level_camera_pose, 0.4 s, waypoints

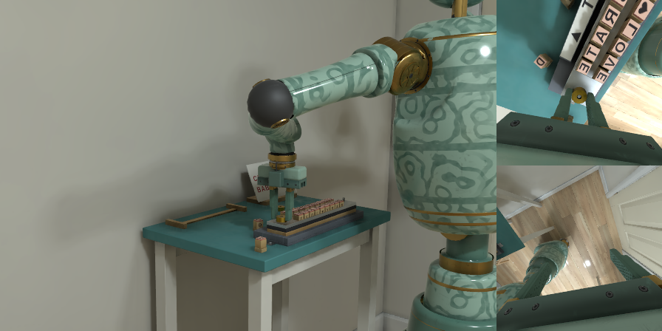R 683 96 1984, 0 100 0, 78 0 63, 110. L 84 374 1456, 0 100 0, 89 0 -45, 27. Base. Camera 438, 0 17 99, 100 -1 0
R671524746500600500578500563110 L521593614500600500589500455027 B500500500

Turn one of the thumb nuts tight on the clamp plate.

L521593614499600500598501519042
